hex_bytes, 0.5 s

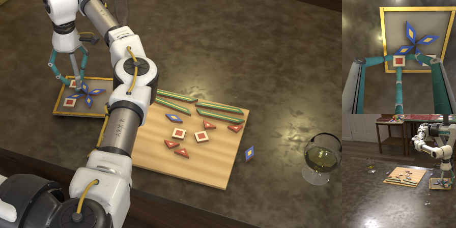R -292 973 1076, 0 100 0, -57 0 -82, 32, tips 0 -23 199, 21 12 199, -17 10 198. Base. Camera 1820, 0 72 70, 100 0 0

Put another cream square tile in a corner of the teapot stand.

800800800800800800C7D8007A280D86085781B7D7811803800800800
